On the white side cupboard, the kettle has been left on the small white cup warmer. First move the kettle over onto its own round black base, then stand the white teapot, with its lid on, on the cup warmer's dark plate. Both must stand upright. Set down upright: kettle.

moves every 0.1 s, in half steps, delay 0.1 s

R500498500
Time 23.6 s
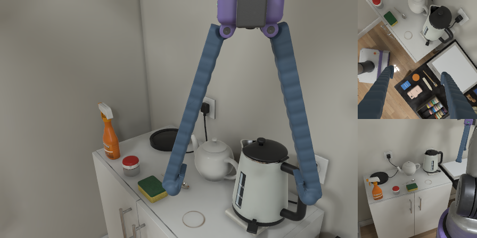C525 R520578345500600500599500485190e431410342

R504498511500496500500
R511502527500492500500
R523506551500484500500
R530508572500476500500
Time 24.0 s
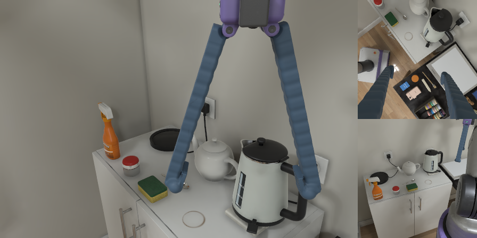C525 R521579349500600500599500489190e432411344

R537508589500472500500
R540510595500470500500
R543512598502468498500
R543512598504468497500
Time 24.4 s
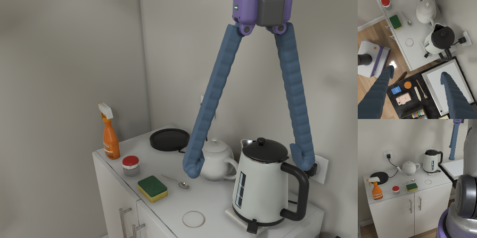C525 R531581370499600499599501514190e439422357

R541510599504470497500
R543510596502470498500
R543512598502468498500
R541510599504468497500
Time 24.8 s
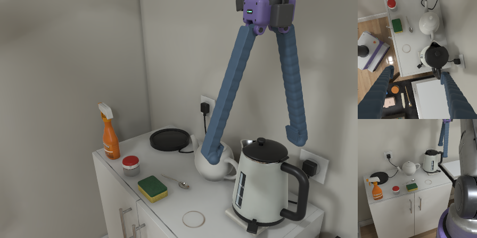C525 R539584389499600499594501533190e443432366

R540510593504470497500
R539508587504472497500
R532508572502478498500
R522506549502484498500
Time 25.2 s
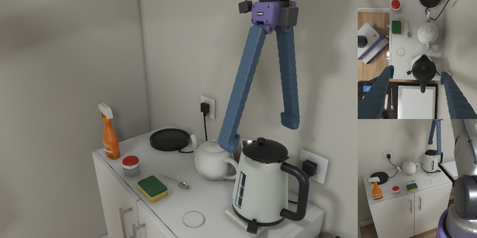C525 R548586408499600499585501553190e448448377

R513502526504490497500
R506498509
hold
hold
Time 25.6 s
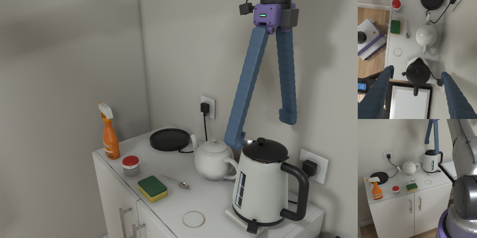C525 R550587414500600500581500558190e450456381

hold
R500496498
R500500498
R502516498
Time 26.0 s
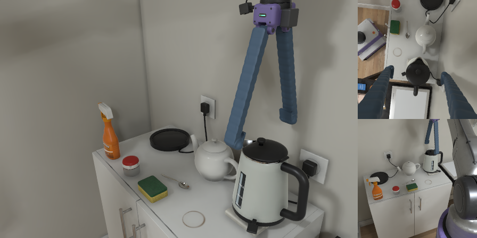C525 R550587414500600500581500558190e450455381

R503538495
R505564495
R507584495
R507596495
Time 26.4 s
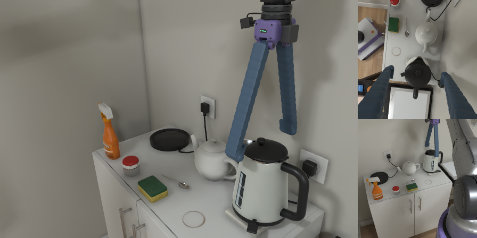C525 R551598413500600500581500558190e452460381

R506598497
R504592497500498498500
R502580498
R502556500
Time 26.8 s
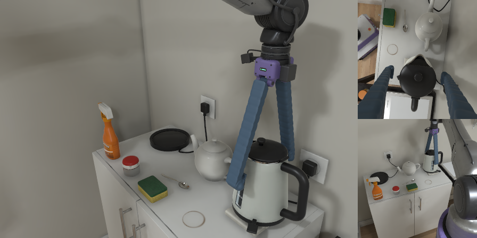C525 R552620412499600500581501559190e456477382

R500536500502500498460
R500516500502500498460
R500506498500500500460
R500498498500500500460
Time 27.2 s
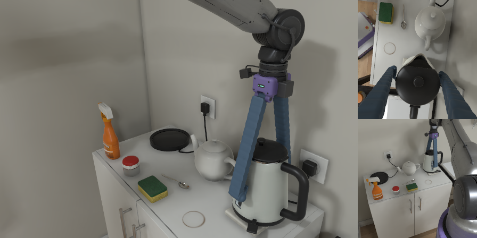C525 R552626412500600500581500559155e456480382

R500498498500500500465
hold
hold
hold
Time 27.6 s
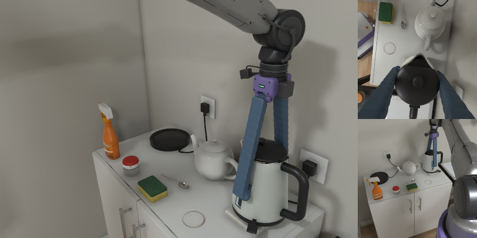C525 R552626412500600500581500559139e456480382

hold
R500482498
R500464498
R500440500
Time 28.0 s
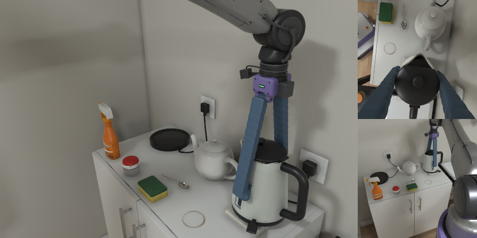C525 R552626412499600500581500559139e456480382

R502426500
R502426500
R500444498
R498468498
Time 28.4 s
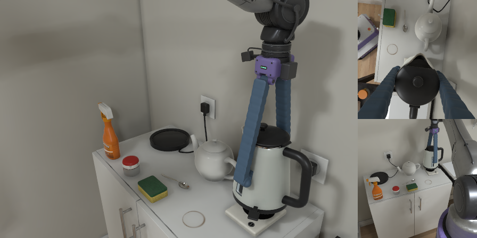C525 R552613412500600500581500559139e455472381

hold
hold
R500486498
hold
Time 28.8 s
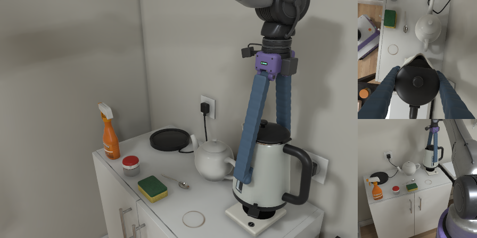C525 R552612412499600500581500559139e455471381

hold
R498486498
R498482498
hold
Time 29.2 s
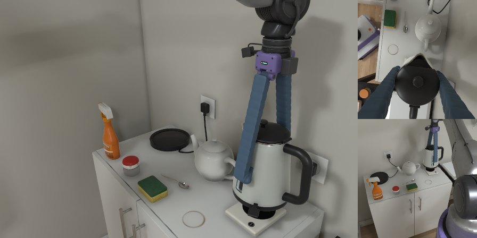C525 R552612412500600500581500559139e455471381

R500486498
hold
hold
R498468498
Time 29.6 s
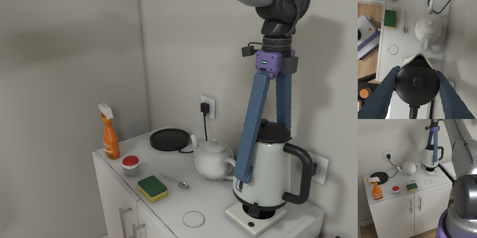C525 R552612412499600500581500559139e455471381

R496446501
R491416508
R481402517498502498500
R468398536498506498500
